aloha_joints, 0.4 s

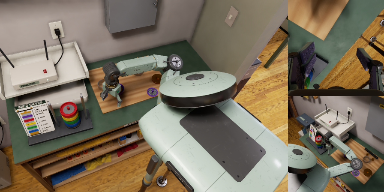R joints 56 103 -65 131 -63 99 -29, 538 74 961, 0 1 -100, -94 -33 0, 88. Torso joints 619. Base. Camera -50 462 1975, 40 -44 -80, -64 -76 11
[0.980, 1.805, -1.139, 2.284, -1.102, 1.720, -0.513, 0.73, 0.619, 0.000, 0.000, 0.000]

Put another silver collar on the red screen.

[1.200, 1.777, -1.230, 2.204, -1.202, 1.710, -0.825, 0.73, 0.618, 0.000, 0.000, 0.000]
